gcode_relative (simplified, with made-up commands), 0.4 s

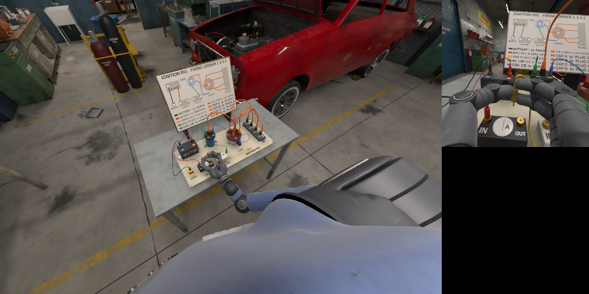R 637 -186 956, 99 14 0, 14 -99 0, 1, tips 0 -14 159, 15 8 160, -15 11 161. Base. Camera 121 -40 1723, 56 -26 -79, -43 -90 0

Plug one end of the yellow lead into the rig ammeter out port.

G91 G1 X9.7 Y-13.2 Z-2.0 A0.0 B0.0 C0.0 S0.0
